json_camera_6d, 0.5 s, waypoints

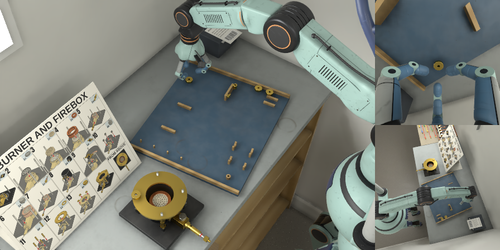R 8 -180 1646, 0 62 79, -100 -7 6, 37, tips 0 -27 132, 23 13 132, -23 14 132. Base. Camera 1229, 0 -62 -78
{"arm": {"position": [0.008, -0.180, 1.646], "rotation": [-0.094, 0.784, -0.613, -0.996, -0.072, 0.060], "gripper": 0.037, "thumb": [0.000, -0.027, 0.132], "index": [0.023, 0.013, 0.132], "middle": [-0.023, 0.014, 0.132]}, "base": [0.000, 0.000, 0.000]}

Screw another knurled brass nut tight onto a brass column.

{"arm": {"position": [0.006, -0.151, 1.680], "rotation": [-0.085, 0.784, -0.615, -0.996, -0.065, 0.055], "gripper": 0.036, "thumb": [0.000, -0.027, 0.132], "index": [0.022, 0.014, 0.133], "middle": [-0.022, 0.014, 0.133]}, "base": [0.000, 0.000, 0.000]}
